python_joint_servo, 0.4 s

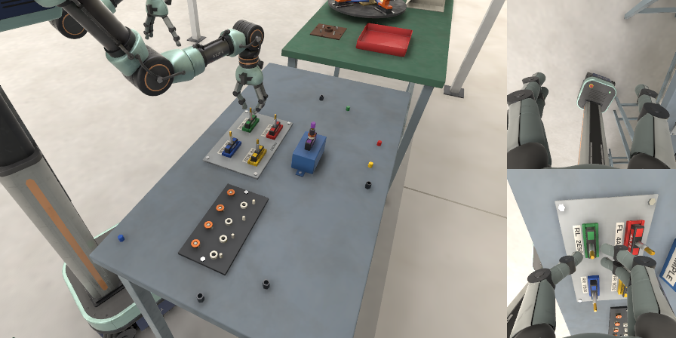R joints 22 -3 72 -5 -94 68, 537 -222 907, 0 -3 -100, 38 -92 3, 26, tips 0 -22 146, 12 21 147, -12 21 147. L joints 19 4 93 4 -111 109, 509 259 994, 0 0 -100, 31 -95 0, 126, tips 0 75 145, 12 -74 147, -12 -74 147. Torso joints 885. Base. Camera -59 -910 1512, 47 53 -70, 75 -67 0
right.servo_j([0.385, -0.051, 1.263, -0.080, -1.648, 1.190])
right.gripper.move(0.026)
right.move_thumb(0.000, -0.022, 0.146)
right.move_index(0.012, 0.021, 0.147)
right.move_middle(-0.012, 0.021, 0.147)
left.servo_j([0.326, 0.062, 1.624, 0.063, -1.945, 1.894])
left.gripper.move(0.126)
left.move_thumb(0.000, 0.075, 0.145)
left.move_index(0.012, -0.074, 0.147)
left.move_middle(-0.012, -0.074, 0.147)
torso.move(0.885)
base.move(0.000, 0.000, 0.000)

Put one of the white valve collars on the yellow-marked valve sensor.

right.servo_j([0.385, -0.036, 1.347, -0.034, -1.732, 1.192])
right.move_index(0.012, 0.022, 0.147)
